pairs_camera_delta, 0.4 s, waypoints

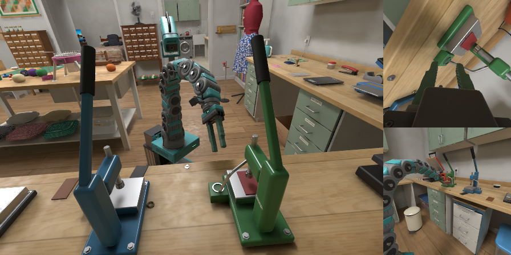R 89 62 589, 12 89 -43, 54 -43 -73, 32. Camera 1237, -5 -87 -50

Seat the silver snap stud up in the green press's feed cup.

position x=-40 y=-3 z=+14 rotation rx=+10.0 ry=+30.5 rz=-14.2
